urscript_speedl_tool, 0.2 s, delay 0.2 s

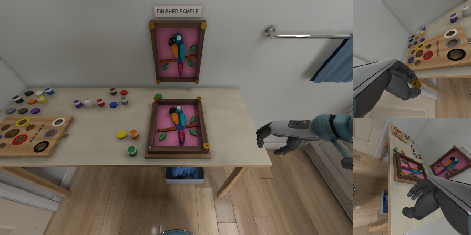R 295 407 233, 0 100 -1, -76 0 65, 31, tips 15 23 125, 24 69 125, 6 70 126. L -663 452 177, 0 100 0, 64 0 -77, 20, tips 15 -29 125, 24 -64 126, 7 -63 125. Base. Head 0 49. Camera 553, 0 75 66, 100 0 0

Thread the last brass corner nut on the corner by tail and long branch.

speedl(in_tool([0.000, 0.000, 0.000, 0.00, 0.00, 0.00]), a=5) # right
rq_move(172) # right
set_thumb([0.000, 0.000, 0.000]) # right
set_index([0.000, 0.000, 0.000]) # right
set_middle([0.000, 0.000, 0.000]) # right
speedl(in_tool([0.209, 0.073, 0.002, 0.00, 0.01, 0.71]), a=5) # left
rq_move(246) # left
set_thumb([0.001, -0.015, -0.002]) # left
set_index([0.000, 0.007, -0.002]) # left
set_middle([0.004, 0.006, -0.002]) # left
set_base([0.000, 0.000, 0.00])
set_head([0.00, 0.00])
